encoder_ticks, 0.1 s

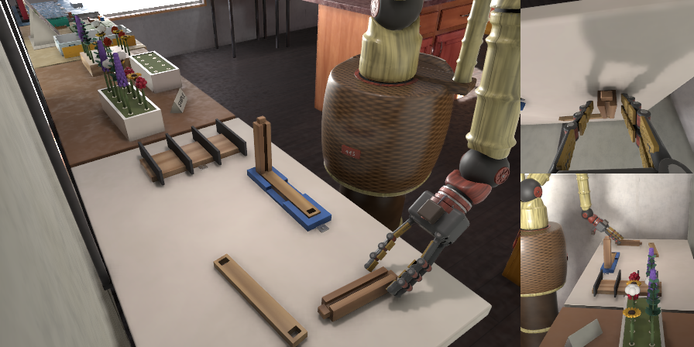R joints -48 47 20 106 75 -48 -9, 552 288 33, 72 -27 -64, 35 94 0, 57. Torso joints 305. Base. Camera 1081 458 628, -60 -57 -56, -66 75 -4
1498,2581,2279,3249,2897,1502,1948,57,305,0,0,2048

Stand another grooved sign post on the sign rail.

1498,2581,2279,3249,2897,1502,1948,17,305,0,0,2048
